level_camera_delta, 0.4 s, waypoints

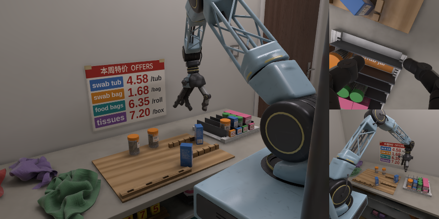R 154 342 1215, 9 99 -11, -75 14 65, 64, tips 0 -45 176, 30 123 159, 0 43 178, -30 124 158. Camera 499, -1 28 96, 100 4 0

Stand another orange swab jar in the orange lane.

R416501446498410513501t500500500i500503497m500501500r500502498
